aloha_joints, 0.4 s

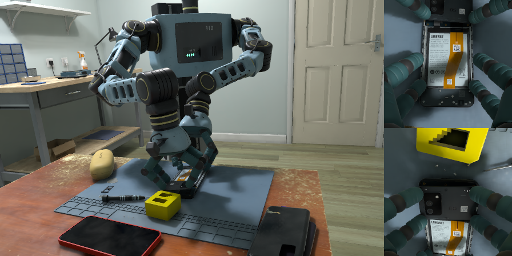R joints 47 35 -35 66 -128 91 -36, 580 -316 21, 9 10 -99, -66 -74 -13, 45, tips 19 -32 116, 19 29 116, -19 33 117, -19 -32 117. L joints 69 -19 -96 53 -132 49 -46, 508 -250 32, 46 -41 -79, -67 -74 0, 54, tips 19 35 131, 19 -35 131, -19 -35 131, -19 35 131. Torso joints 624. Camera 1122 -525 304, -88 41 -26, 43 90 -7
[1.210, -0.332, -1.679, 0.925, -2.308, 0.853, -0.794, 0.48, 0.019, 0.035, 0.131, 0.019, -0.035, 0.131, -0.019, -0.035, 0.131, -0.019, 0.035, 0.131, 0.824, 0.604, -0.610, 1.159, -2.230, 1.587, -0.623, 0.40, 0.019, -0.032, 0.116, 0.019, 0.029, 0.116, -0.019, 0.033, 0.117, -0.019, -0.032, 0.117, 0.624]

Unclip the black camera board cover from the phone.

[1.195, -0.339, -1.688, 0.896, -2.312, 0.831, -0.799, 0.48, 0.019, 0.035, 0.131, 0.019, -0.035, 0.131, -0.019, -0.039, 0.132, -0.019, 0.037, 0.132, 0.930, 0.536, -0.690, 1.042, -2.292, 1.674, -0.618, 0.27, 0.019, -0.011, 0.106, 0.019, 0.004, 0.102, -0.019, 0.002, 0.100, -0.019, -0.002, 0.101, 0.623]
